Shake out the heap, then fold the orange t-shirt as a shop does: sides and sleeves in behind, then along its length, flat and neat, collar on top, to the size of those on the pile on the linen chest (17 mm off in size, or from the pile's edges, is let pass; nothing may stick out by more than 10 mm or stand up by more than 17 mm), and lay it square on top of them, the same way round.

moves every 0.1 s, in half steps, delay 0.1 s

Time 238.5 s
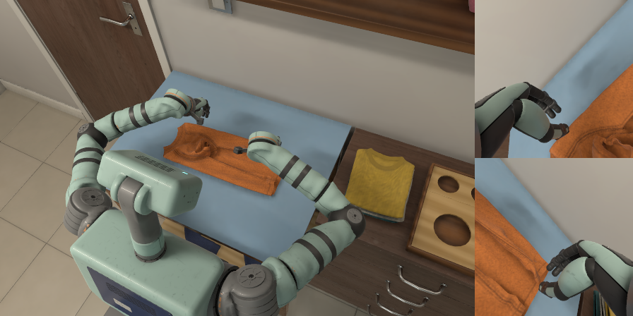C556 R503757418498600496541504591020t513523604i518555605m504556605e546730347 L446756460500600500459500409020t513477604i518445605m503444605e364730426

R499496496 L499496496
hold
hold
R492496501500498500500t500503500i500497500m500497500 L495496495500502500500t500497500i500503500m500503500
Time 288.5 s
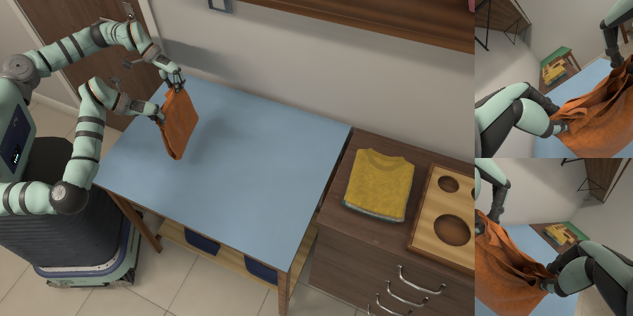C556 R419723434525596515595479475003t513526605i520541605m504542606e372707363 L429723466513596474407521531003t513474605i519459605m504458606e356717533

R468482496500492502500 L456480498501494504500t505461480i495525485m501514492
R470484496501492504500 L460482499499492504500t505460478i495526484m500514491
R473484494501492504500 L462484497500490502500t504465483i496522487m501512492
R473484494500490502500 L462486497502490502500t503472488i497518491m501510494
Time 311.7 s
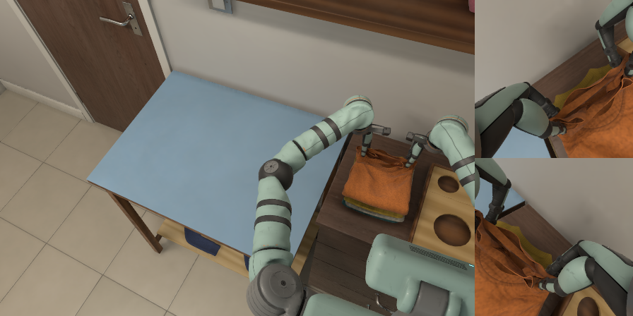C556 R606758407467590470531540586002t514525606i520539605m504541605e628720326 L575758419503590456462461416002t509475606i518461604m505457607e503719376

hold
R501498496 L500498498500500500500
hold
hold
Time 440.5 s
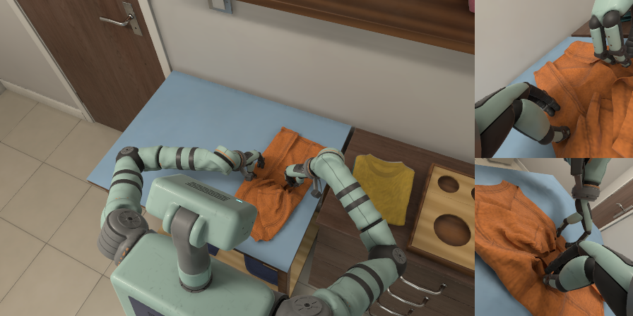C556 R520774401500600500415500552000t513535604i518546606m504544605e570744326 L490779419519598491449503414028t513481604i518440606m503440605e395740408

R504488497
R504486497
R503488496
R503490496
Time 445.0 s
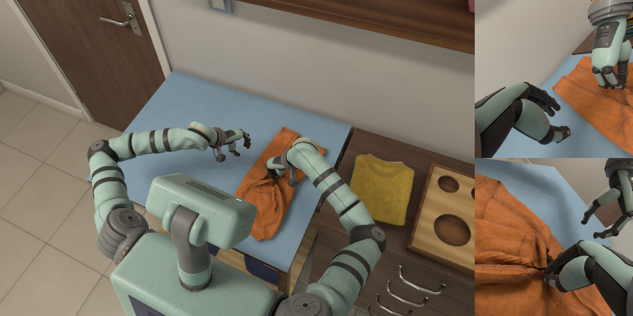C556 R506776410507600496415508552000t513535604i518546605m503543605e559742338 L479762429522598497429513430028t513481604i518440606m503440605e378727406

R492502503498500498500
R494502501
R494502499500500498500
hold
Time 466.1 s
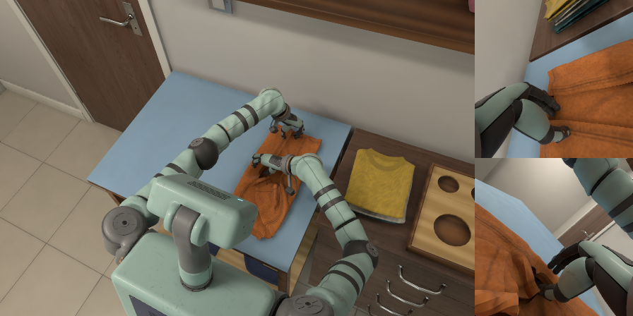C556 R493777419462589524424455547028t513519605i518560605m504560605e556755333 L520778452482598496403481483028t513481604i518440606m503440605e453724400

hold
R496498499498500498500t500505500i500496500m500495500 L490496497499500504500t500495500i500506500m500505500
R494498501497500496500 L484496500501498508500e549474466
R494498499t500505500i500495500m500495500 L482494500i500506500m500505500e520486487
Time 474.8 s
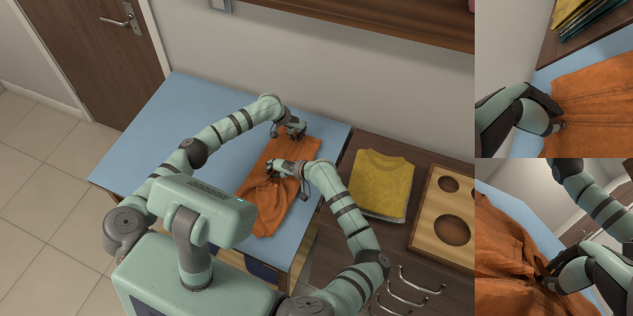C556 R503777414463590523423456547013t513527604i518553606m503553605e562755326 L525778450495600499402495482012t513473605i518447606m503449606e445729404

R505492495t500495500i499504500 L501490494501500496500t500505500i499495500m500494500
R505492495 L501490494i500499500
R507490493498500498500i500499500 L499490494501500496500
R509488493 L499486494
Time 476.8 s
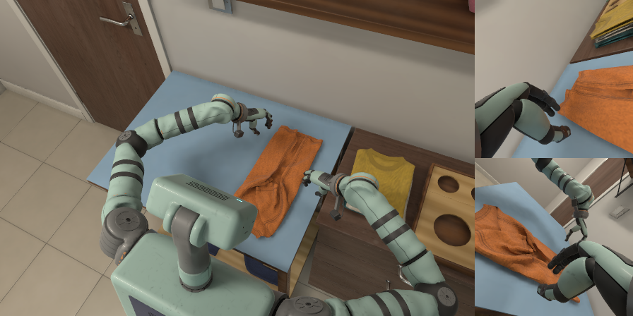C556 R532757387484597518434476572028t513519604i517560605m504560605e587731299 L496760448518598499416514447028t513481605i518440606m503440606e398726413

hold
hold
L498496498
hold
hold
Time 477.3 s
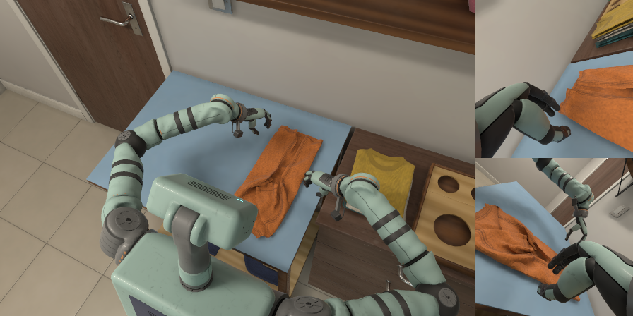C556 R532757387484597518434476571028t513519604i517560605m504560605e587731299 L496760448518598499416514447028t513481605i518440606m503440606e398726413

L500496500
hold
hold
hold
R503496504498506500500 L500496498500498502500
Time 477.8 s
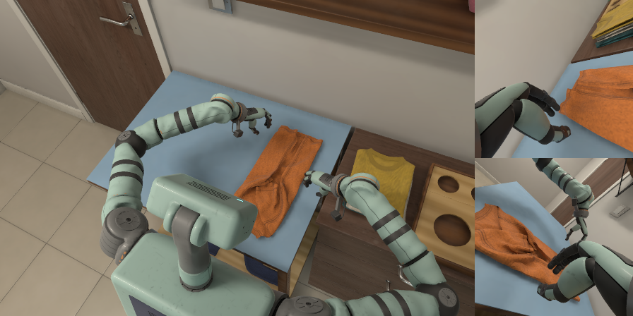C556 R532757387484597518434476571028t513519604i517560605m504560605e587731299 L496760448518598499416514447028t513481605i518440606m503440606e399726413

R509496511498510500500 L502498500500496502500
R512498518498514500500 L504498503498496502500
R513498524496518499500 L503498504498494502500
R514496530494522499500 L505498505500492502500
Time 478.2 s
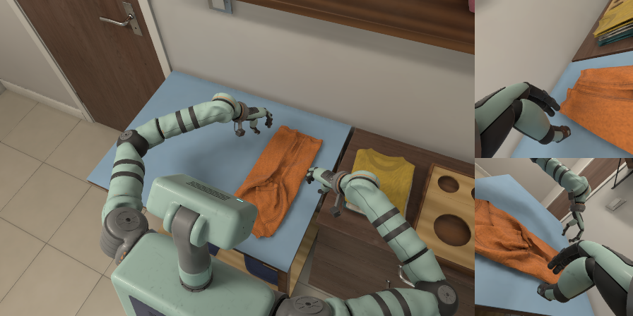C556 R535757391486598517442478579028t513519604i517560605m504560605e586730301 L497760449516599498418512444028t513481605i518440606m503440606e400725413

R516496534494526499500 L507498505498492502500
R515496538494528499500 L509496505497492504500
R515496542494530499500 L511496506497492504500
R514496544494530499500 L513498508497492504500
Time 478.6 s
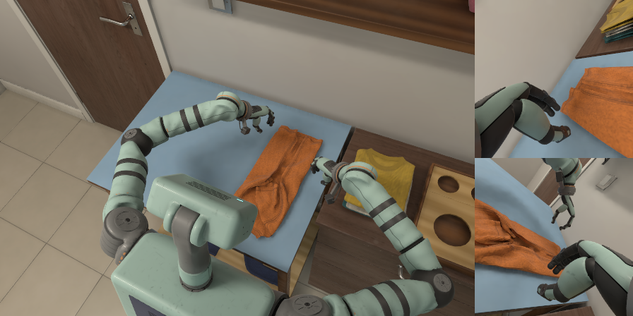C556 R538757400489598514460483590028t513519604i517560605m504560605e585728308 L499760451514599497421509439028t513481605i518440606m503440606e404724414

R514496544494528499500 L513500508499492504500
R514498544494528501500 L513498508499490504500
R512498546494530501500 L513498508498488502500
R510500548494530501500 L513500510496488501500
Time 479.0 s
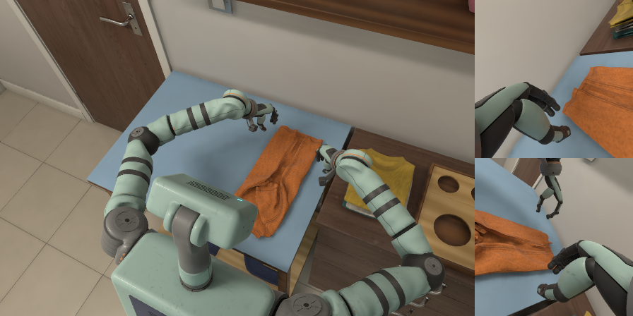C556 R542758411491599510481488597028t513519604i517560605m504560605e581727317 L502760453512599496426506433028t513481605i518440606m503440606e410723414

R507502549494530501500 L515502510496488501500
R505504551494528501500 L515504510498488502500
R503508553496528503500 L517504510498488502500
R503510553496530503500 L518504513498488502500
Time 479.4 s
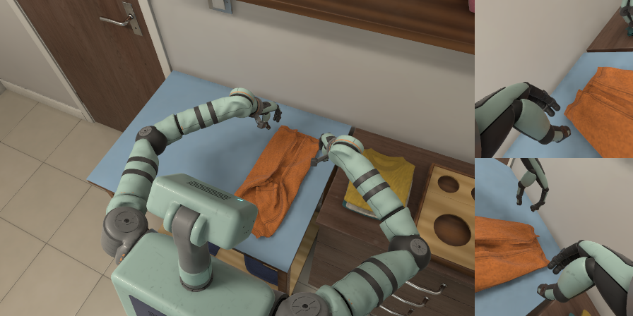C556 R544759422491599507503493600028t513519604i517560605m504560605e575726327 L506762456511599494432503426028t513481605i518440606m503440606e416723414

R501510553494530501500 L518506513498488502500
R499512554494528501500 L519508511498488502500
R499516556494526501500 L520510513498490502500
R496522560494524503500 L524516515496490503500
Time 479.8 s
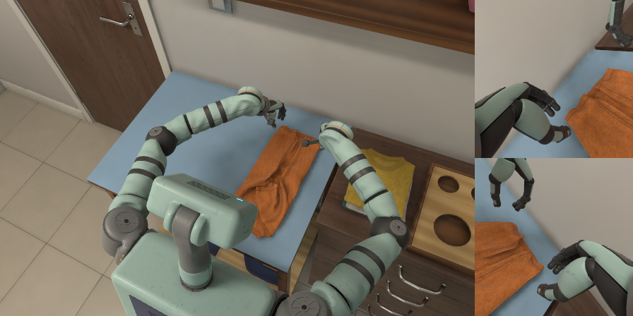C556 R544762433490599504522498597028t513519604i517560605m504560605e568726336 L510764459510599492438500421028t513481605i518440606m503440606e422723413

R496528562496522503500 L528522516496490503500
R495536554496520503500 L526528514497492504500
R494540542496518503500 L519532511497494504500
R495540520498512502500 L510532503498496502500
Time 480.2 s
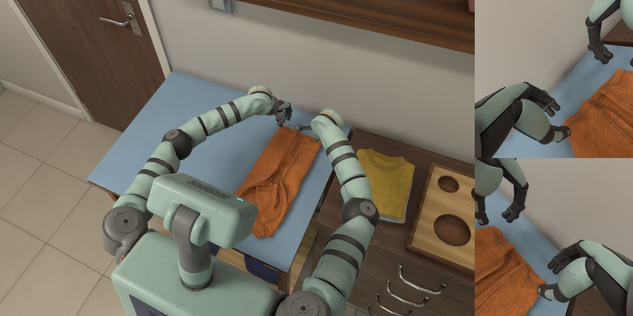C556 R543770446487599501538504592028t513519604i517560605m504560605e553726349 L516771463507599489444495418028t513481605i518440606m503440606e434724410

R496538501500506500500 L502532498
R499534496500502500500 L499530496
R499526496 L499526496
R499512496 L499514496
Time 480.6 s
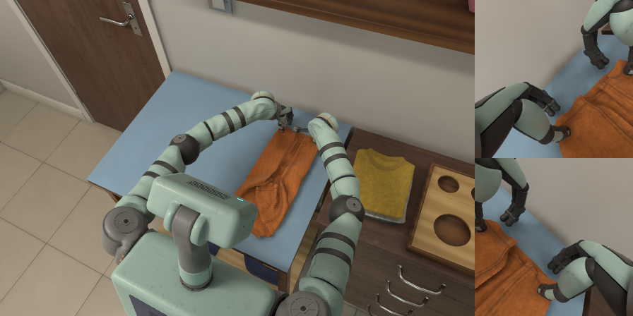C556 R543779448487599500542506591028t513519604i517560605m504560605e546729352 L517779463507599488445494417028t513481605i518440606m503440606e439728407

hold
R499500496 L497500496500498500500
hold
Lm501500500
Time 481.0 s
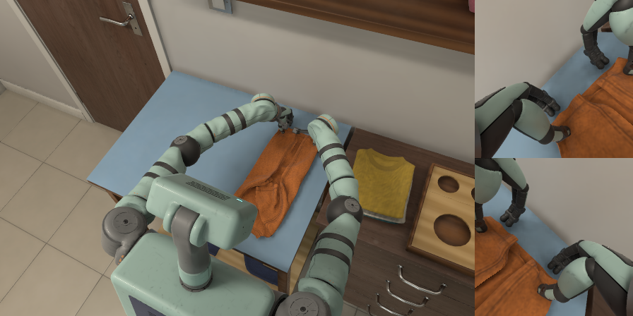C556 R543779448487599500542505591028t513519604i517560605m504560605e545729352 L517779463507599489445495417028t513481605i518440606m503440605e439728407

Rt500502500i500498500m500497500 Lt500497500i500504500m500503500
R497500494498500500500t500505500i500496500m500495500 L497500496t500495500i500506500m500505500
R495500491496500501500m500495500 L495500493498502502500t500495500i500506500
R495500491t500504500i500496500m500495500 L493500491t500495500i500506500m500504500
R497500492498498502500t500504500i500496500m500495500 L495500491498500502500t499495500i500506500m500504501
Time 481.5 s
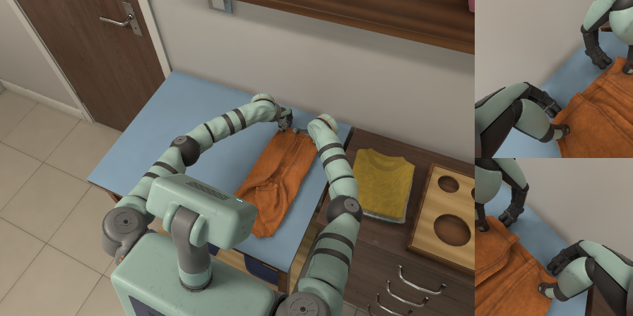C556 R543779447486599498542508591020t513523604i517556605m504555605e545729352 L516779463507599488445494417019t513477605i518446606m503445605e438729407

R497500492496498501500t500504500i500496500m500495500 L495500491496500501500t499496500i500506500m500504501
R497500492496500503500i500496500m500495500 L495500491496500503500t499495500i500506500m500504501
R495500491494500503500t500504500i500496500m500495500 L493500493496500503500t500495500i500507500m500505500
R495500491494500503500t500504500i500496500m500495500 L495500493494500503500t500494500i500507499m500505500
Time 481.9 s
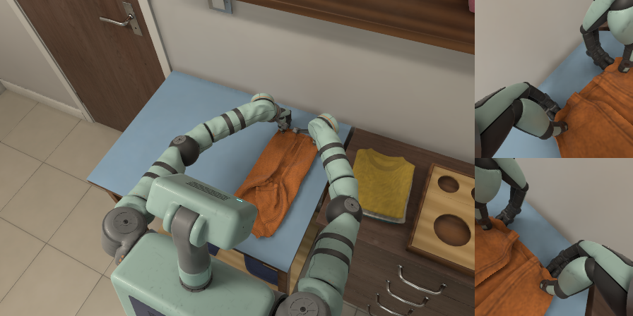C556 R542779446484599495541511590011t513527604i517551605m504550605e544729353 L516779461505599486445491417009t513472605i518452606m503450605e438728407

R497500492492500503500i500495500m500495500 L495500493493500505500t500494500i500508498m500505500
R497500492492500503500t500503500i500495500m500495500 L495500491493500505500t500494499i500507498m500505500
Rt500504500i500495500m500494500 L495500493496500503500t499493499m500505500
Rt500504500i500495500m500494500 L497500496498500502500t499497499i499502499m500505500
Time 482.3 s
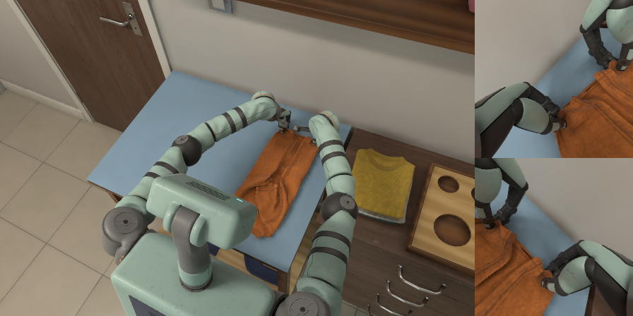C556 R542779445482598490541517590003t513530604i517547605m504545606e542727354 L515779461502598482445486418001t513469605i518456606m503455605e440728407

Rt500505500i500494499m500494499 Lm500505500
R499502494t500501500i500493499m500494499 Lt500492498i499506498m500502499
Rt500507498i500495498m500496498 Lt501484495i499510497m500503498
Rt501515495i499490496m501493496 Lt502477491i498514494m501505496
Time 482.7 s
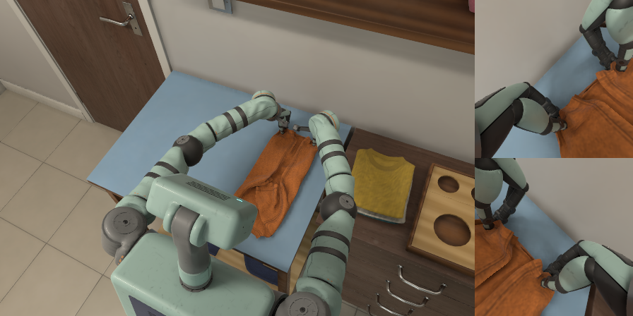C556 R542779445482598490541517590000t513530605i518543606m503542607e542727354 L515779461502598481445485418000t513470606i518458605m503459606e441727406

Rt502523491i498487494m501491495 Lt502475490i498516493
Rt502524491i498487494
Lm500506497
Rt502525490m500491495
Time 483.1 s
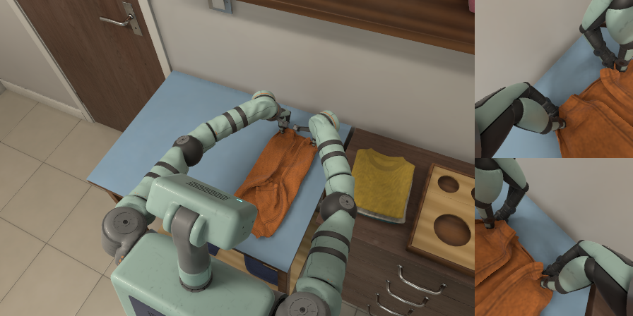C556 R542779445482598490541517590000t513529606i519540605m504541606e542727354 L515779460502598481445485418000t512468605i518457606m504458605e441728406

hold
Ri497488494m501491495
hold
Ri497487494
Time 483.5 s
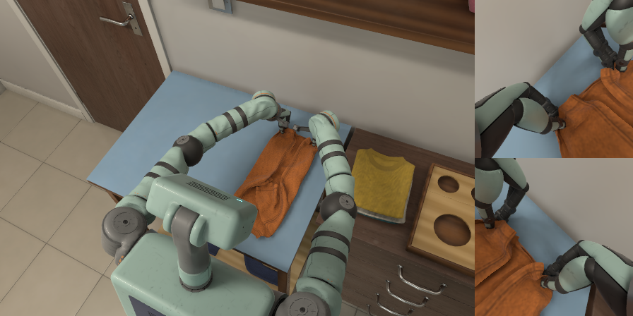C556 R541779445482598490541517590000t512530605i518542605m502540606e542727354 L515779460502598481445485418000t512468605i517457606m504459605e441728406

R501498494 L497496496
R501492492 L497492496
R499486490502500498500 L495484495t503479492i499514494m500505497
R497478490504500499500 L495476493502500498500t502485495i499511496m500503499
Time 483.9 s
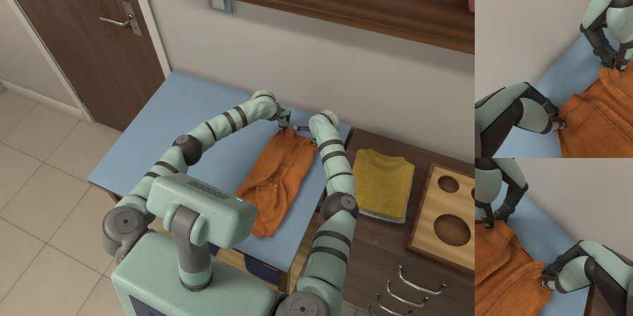C556 R542778445483598490541516590000t513531605i519542605m502539606e544728353 L515778460501598480445484418000t512468605i517457606m503459605e440727407

R497472490506500499500t501519493i497489495m502494497 L495472491t502487496i500509497m500502499
R496472487506500499500t501513496i498492497m502496498 L493470489504500497500
R495474489504500499500 L495470491504500497500
R495474491504500499500 L495474491504500497500
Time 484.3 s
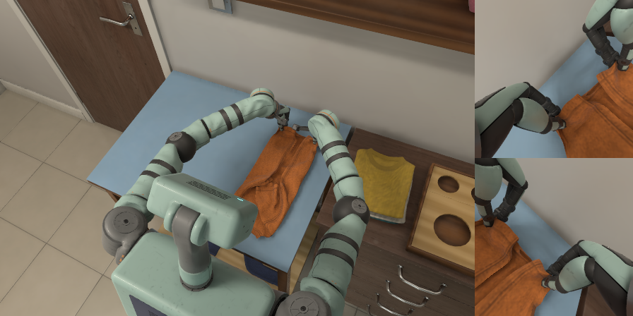C556 R541774444484598494541513590000t512531605i517542606m503539606e549727351 L514773459503599483445488417000t512468605i519458606m503458605e436726409

R495474491504500499500 L495476493
R497478492504500499500 L495480493502500498500e494490503
R497484494e504490499 L497484494502500498500t502487496
hold
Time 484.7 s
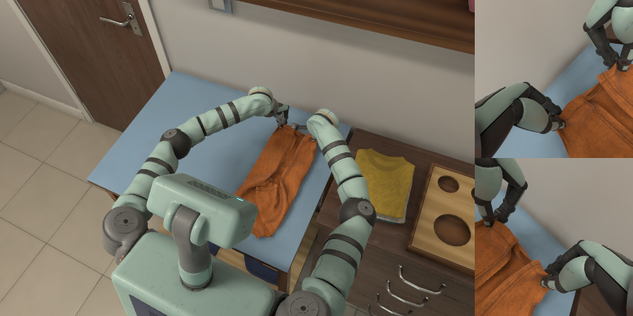C556 R541769443485599497541509591000t513530605i519542605m504539606e552726349 L514769459505599486445491417000t512468605i520458605m503458605e432724410

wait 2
L499496496
hold
R499496494
hold
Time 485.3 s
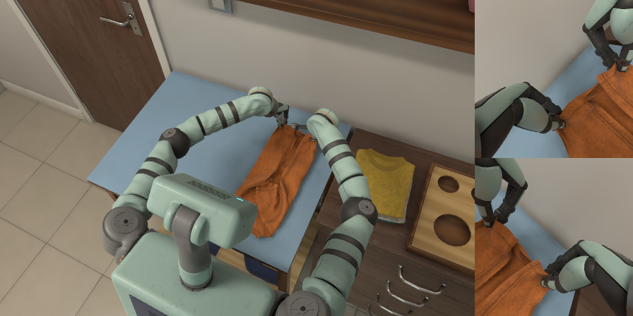C556 R541769443485599497541509591000t513530605i519542605m504539606e553725349 L514769458505599486445491417000t512468605i520458605m503457605e432724411

hold
hold
R497486494504500499500 L495484493502500498500
R493472489506502497500 L493470489505500495500
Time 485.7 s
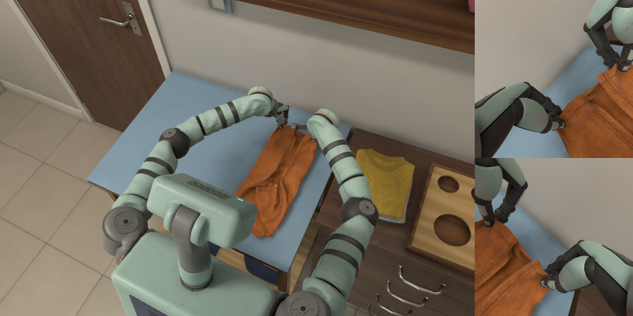C556 R541769442485599497541509591000t513530605i519542605m504539606e553725349 L514768458505599486445491417000t512468605i520458605m503457605e432724411

R490458483508502497500 L490460483507500493500
R487450476510502497500 L485452478507500493500
R486448472512502498500 L483450474509500493500
R486450472511500495500t501516495i498491496 L484450472509500493500t502485495i497510496m501504498
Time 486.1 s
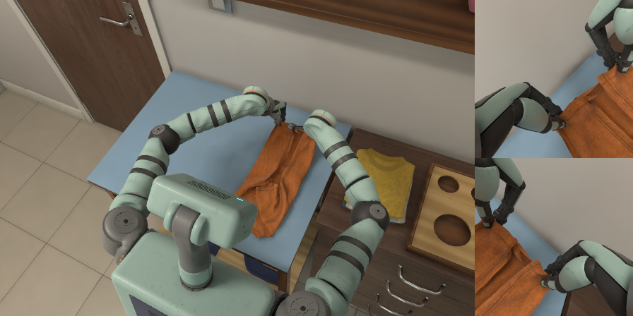C556 R538758438488599506543500590000t513530605i519542605m504539606e560723344 L511758454511599493445500417000t512467605i520458605m503457605e422721413

R484452470511500495500t501518494i498490496m500494497 L482452469509500493500t502483494i497511495m501505497
R480454465511500495500t501516495i498491496m500495497 L480454467509500493500t503481493i497512495m501506497
R479456463509500495500t501517494i498489496m500494497 L479456463507500495500t503479492i498514494
R477460461506500497500t501520493i497488495 L477460461507500495500t504478491i498515493m500507497
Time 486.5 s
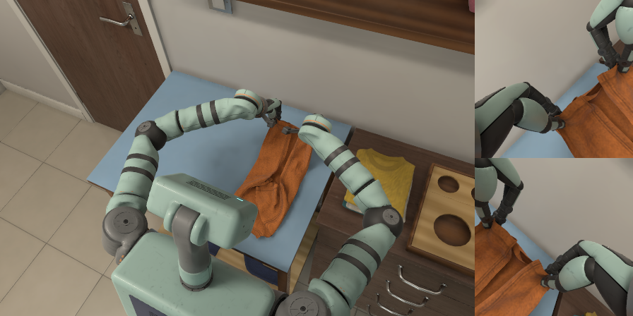C556 R534749432492599514543491590000t513531606i519542605m503539606e566720340 L507749447516599500445509417000t510467605i516458605m504458605e414717414

R477464461506500497500t501522492i497487494m501493496 L477464461507502495500t505477491i500516493
R479466461506500497500t502523491i498485493 L477468463506500497500t504477490m500507496
R480474467506500497500t503524490i500484493m502493496 L480474467504500497500i498515493
R485482474 L485480474
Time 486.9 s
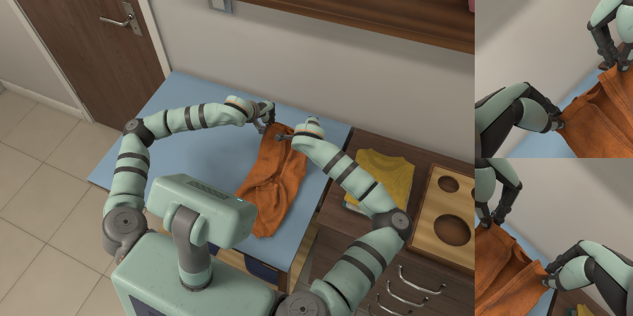C556 R530743425494598519543485589000t513532605i520542606m502538606e568717338 L503743441519598505445515418000t510467605i517458605m502458605e408715415

R492490485t502520492i497486494m502494497 L492488485502500498500t504480492i499513494m502506497e494490499
R497494494500500500500t502515495i499490496m502496498 Lt504486495i499509496m502504498
Rt502513496i499491497 Lt503488496i499508497m501503499
Rt501513496 L500498498
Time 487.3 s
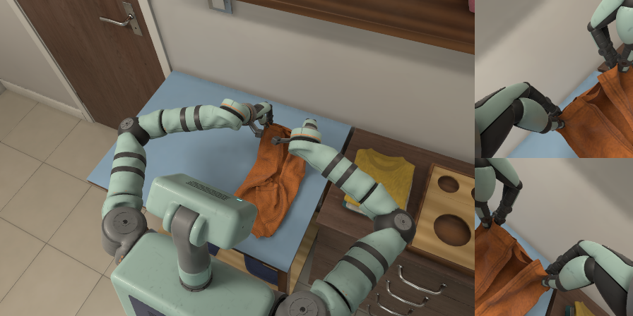C556 R528741422495598520543484589000t513532606i519542606m504539606e569716337 L501741438521598506446516418000t510467605i518459605m504457605e405713414

hold
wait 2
L501496496
hold
L500498498
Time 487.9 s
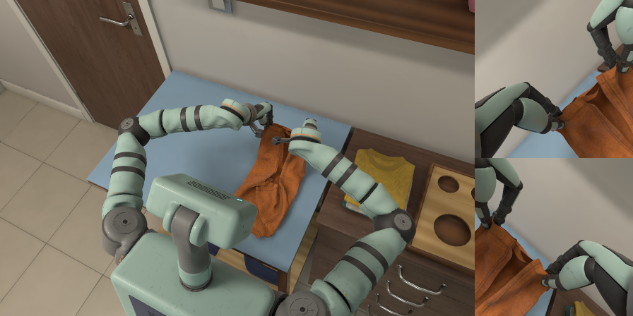C556 R529741422495598520543484589000t513532606i518543606m504539606e569716337 L502741438521598506445516418000t510467605i518459605m503457606e405713414

hold
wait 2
B498500500
B489501500
B474502500
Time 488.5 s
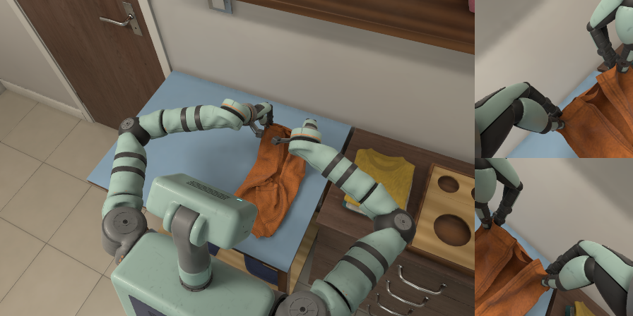C556 R529741422495598520543484589000t513532606i518543606m504539606e569716336 L502741438520598506445516418000t510467605i518459605m503457606e405713414

L493490489500500500500 B460502500
B451502500
L495490489 B447503500
B448503500
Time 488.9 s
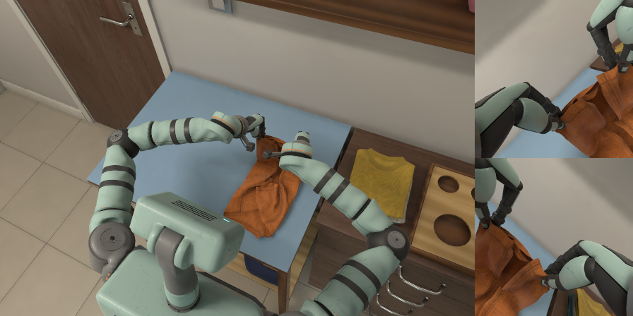C556 R519740405495598520543484589000t513532606i518543606m504539606e558716317 L492740421520598506445516418000t510467605i518459605m503457606e394712395

R503504506 B456503500
B469502500
B485501500
hold
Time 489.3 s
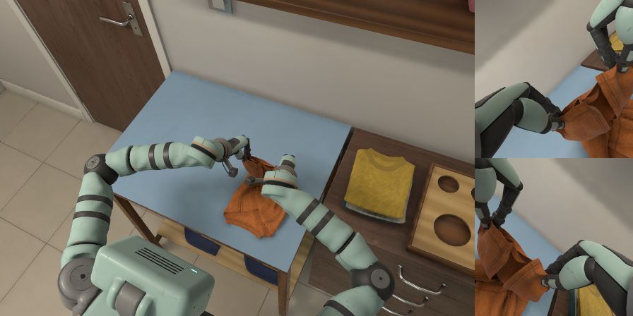C556 R510740391495598521543484589000t513532606i518543606m504539606e551716306 L483740407520598506445516418000t510467605i518459605m503457606e388713384

hold
hold
hold
hold
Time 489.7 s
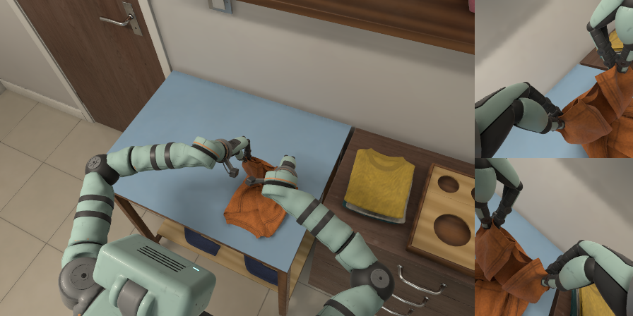C556 R511742392494598520543484589000t513532606i518543606m504539606e551716306 L484742408520598505445515418000t510467605i518459605m503457606e387713383

hold
hold
hold
hold
